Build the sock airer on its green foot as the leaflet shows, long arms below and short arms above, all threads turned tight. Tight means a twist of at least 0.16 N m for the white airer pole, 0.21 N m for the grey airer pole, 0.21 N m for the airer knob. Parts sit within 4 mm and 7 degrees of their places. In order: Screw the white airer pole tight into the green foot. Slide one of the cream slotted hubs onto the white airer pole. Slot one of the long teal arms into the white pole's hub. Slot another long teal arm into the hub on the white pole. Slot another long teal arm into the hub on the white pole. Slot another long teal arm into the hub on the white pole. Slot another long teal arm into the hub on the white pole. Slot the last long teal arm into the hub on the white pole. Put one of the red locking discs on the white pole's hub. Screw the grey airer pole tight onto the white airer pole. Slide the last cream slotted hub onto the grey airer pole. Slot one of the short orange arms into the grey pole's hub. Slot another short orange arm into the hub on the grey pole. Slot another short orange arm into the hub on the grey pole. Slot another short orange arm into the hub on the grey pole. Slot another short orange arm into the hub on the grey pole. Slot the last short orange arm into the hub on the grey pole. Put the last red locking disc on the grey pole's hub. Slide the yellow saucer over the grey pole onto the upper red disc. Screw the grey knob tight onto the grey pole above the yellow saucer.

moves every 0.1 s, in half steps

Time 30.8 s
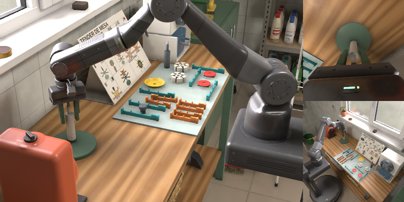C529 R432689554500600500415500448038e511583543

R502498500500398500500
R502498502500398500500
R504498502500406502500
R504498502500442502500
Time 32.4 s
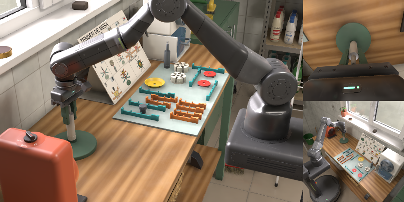C529 R432689554500600500445500417027e511583543

R502498502500602500500
R502498502500602500500
R502498502500602500500
R502498502500602500500
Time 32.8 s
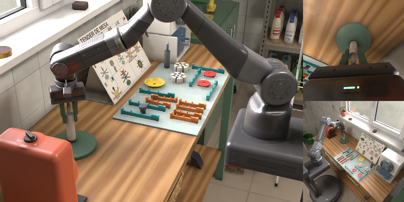C529 R432689554500600500402500479027e511583543

R504498502500602500500
R504498502500602500500
R504498502500602500500
R504498502500602500500
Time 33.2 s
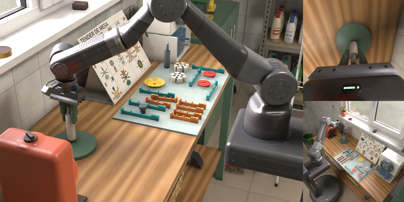C529 R432689554500600500415500553027e511583543

R504498502498602500500
R504498502498602500500
R504498502500604502500
R504498502500604502500
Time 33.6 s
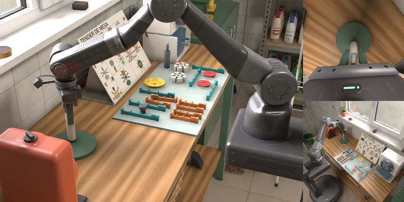C529 R432689554500600500477500597027e511583543

R504498502498602502500
R504498502498602502500
R504498502500602500500
R504498502500602500500
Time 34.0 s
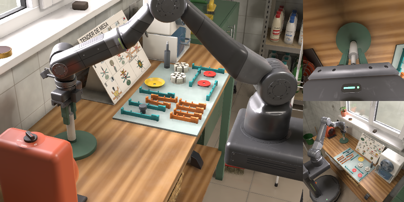C529 R432689554500600500551500586027e511583543

R504498502500602502500
R504498502500602502500
R504498502500602502500
R504498502500602502500
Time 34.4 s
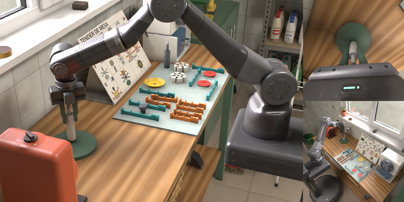C529 R432690554500600500597500526027e511583543

R502498502500602502500
R502498502500602502500
R502498502500602502500
R502498502500602502500
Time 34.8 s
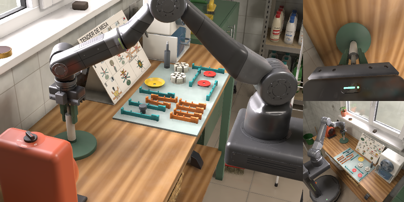C529 R432690554500600500587500451027e511583543

R502498502500602502500
R502498502500602502500
R502498502500594502500
R502498502500560502500
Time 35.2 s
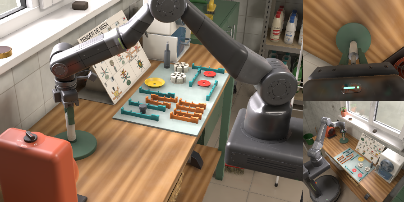C529 R432690554500600500534500406027e511583543

hold
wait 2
R502498502500500502511
hold
hold
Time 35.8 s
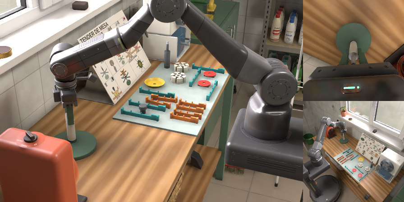C529 R432690554500600500530500405028e511583543

hold
hold
hold
R502498500500476500500
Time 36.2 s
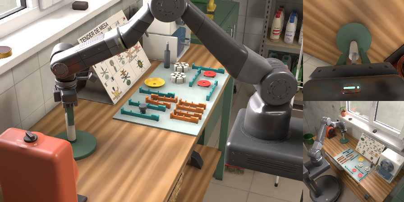C529 R432690555500600500532500405038e511583543

R502498500500436500500
R502500500500408500500
R504498500500398500500
R504498502500398500500
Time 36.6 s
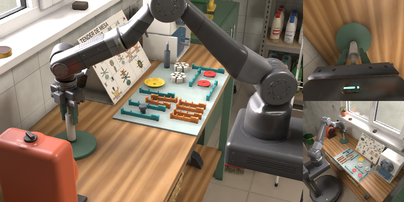C529 R432690554500600500585500447038e511583543

R502498502500398500500
R502498502500398500500
R502498500500398502500
R502498500500398502500
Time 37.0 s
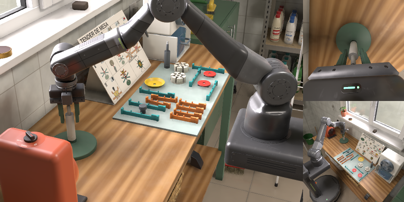C529 R432690554500600500598500521038e511583543

R502498500500398500500
R502498502500398500500
R504498502502398500500
R504498502502398500500
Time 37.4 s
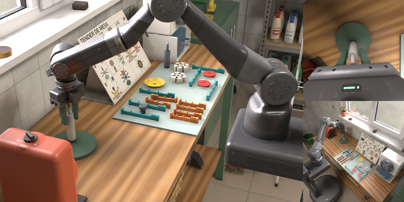C529 R432690554500600500555500584038e511583543

R502498500500398500500
R502498500500400500500
R502498502500400500500
R502498500500398500500
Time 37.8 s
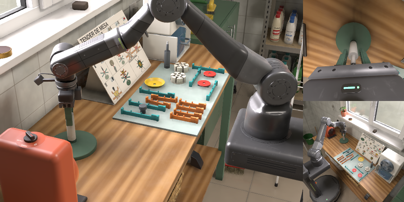C529 R432690554500600500482500598038e511583543

R502498502500398500500
R504498500500398500500
R504498502500398500500
R502498502502398502500
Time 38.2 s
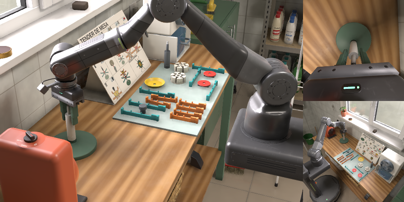C529 R432690554500600500418500557038e511583543

R502498502502398502500
R502498500500398500500
R502498500500398500500
R502498500500398500500
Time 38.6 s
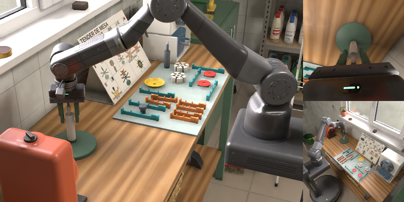C529 R432690554500600500401500484038e511583543

R504498500500398500500
R504498502500398500500
R502498502500398502500
R502498502500398502500
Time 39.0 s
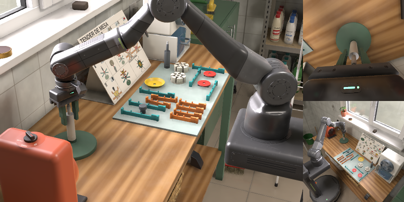C529 R432690554500600500441500419038e511583543

R502498500500398500500
R502498500500422500500
R502498500500462500500
hold
